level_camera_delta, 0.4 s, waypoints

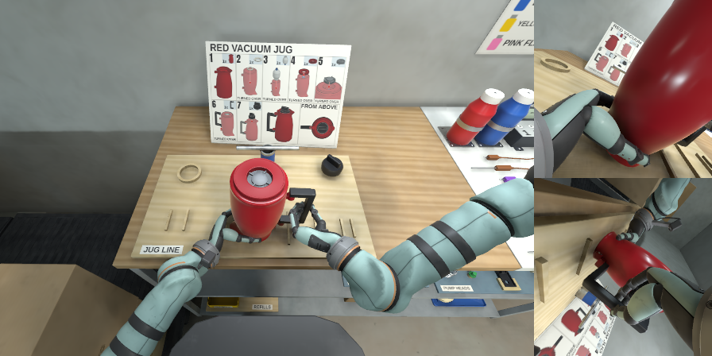R 82 461 272, 0 21 98, -100 -4 0, 7, tips 10 24 104, 17 44 104, 2 44 104. L -38 528 278, 93 24 29, 30 1 -95, 80, tips 12 10 103, 19 -86 105, 4 -80 107. Base. Head 0 48. Camera 1420, 0 79 61, 100 0 0

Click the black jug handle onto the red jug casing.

R499499500499499500493t509543475i498476485m502487493 L500502500499500500485t506453497i499531502m499522497 B500500500
